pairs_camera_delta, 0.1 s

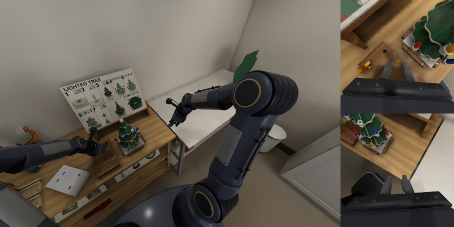R 1 61 720, -43 52 74, 32 -67 67, 28. L -404 214 739, 10 31 94, 97 17 -16, 28. Base. Camera 741, 0 -70 -71

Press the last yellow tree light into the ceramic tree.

R: position x=+0 y=+0 z=+0 | L: position x=+3 y=+8 z=+18 | base forward=+0 left=+0 turn_left=+0.0
